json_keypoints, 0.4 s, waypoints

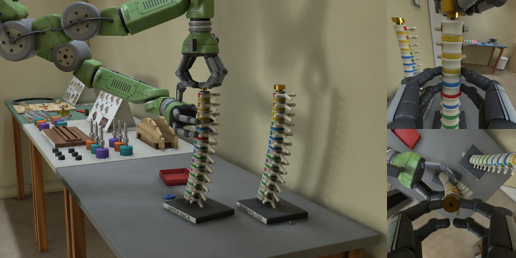R 606 -318 350, 0 0 -100, 72 -69 0, 23, tips 18 -19 130, 18 19 130, -18 10 126, -18 -10 126. L 615 -296 248, 30 -94 -17, -95 -30 0, 29, tips 19 22 146, 18 -23 146, -18 -24 146, -18 23 146. Base. Camera 213 -1713 520, 25 95 -19, 97 -26 -1
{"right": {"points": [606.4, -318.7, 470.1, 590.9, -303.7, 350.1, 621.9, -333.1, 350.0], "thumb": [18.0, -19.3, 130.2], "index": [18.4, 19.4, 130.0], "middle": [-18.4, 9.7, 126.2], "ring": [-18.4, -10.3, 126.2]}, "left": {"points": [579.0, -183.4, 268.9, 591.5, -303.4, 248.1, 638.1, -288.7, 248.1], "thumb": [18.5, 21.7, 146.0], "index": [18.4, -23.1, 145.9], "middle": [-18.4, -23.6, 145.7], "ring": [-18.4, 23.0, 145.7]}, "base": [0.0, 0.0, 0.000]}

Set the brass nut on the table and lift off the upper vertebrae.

{"right": {"points": [620.8, -323.5, 469.8, 607.0, -325.0, 349.8, 634.6, -321.3, 349.8], "thumb": [18.1, -13.2, 127.1], "index": [18.4, 8.8, 126.0], "middle": [-18.4, 9.5, 125.8], "ring": [-18.4, -10.3, 125.7]}, "left": {"points": [578.8, -183.0, 268.3, 598.4, -300.8, 247.4, 630.8, -290.5, 247.4], "thumb": [18.5, 7.6, 141.0], "index": [19.4, -1.2, 138.0], "middle": [-17.4, -0.7, 136.8], "ring": [-17.4, 2.0, 137.8]}, "base": [0.0, 0.1, 0.000]}
